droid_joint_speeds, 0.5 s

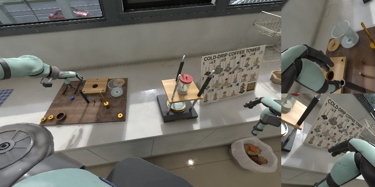R joints 64 84 -44 143 95 -99 107, 398 -225 1054, 0 0 -100, 100 0 0, 81, tips 13 -10 103, 18 89 104, 3 90 105. L joints 72 118 -99 102 153 -33 -47, 373 534 959, 0 -1 -100, -94 34 -1, 30, tips 12 -18 105, 20 -61 106, 6 -60 106. Torso joints 261. Base. Head 22 45. Camera 122 32 1383, 58 27 -77, 37 -93 -4

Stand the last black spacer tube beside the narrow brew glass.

[0.00, 0.00, 0.00, 0.00, 0.00, 0.00, 0.00, 0.00, 0.000, 0.000, 0.000, 0.000, 0.000, 0.000, 0.000, 0.000, 0.000, 0.01, -0.01, -0.05, -0.06, 0.10, -0.02, -0.12, 0.63, 0.000, 0.000, 0.000, 0.000, 0.000, 0.000, 0.000, 0.000, 0.000, 0.000, 0.000, 0.000, 0.000, 0.00, 0.00]
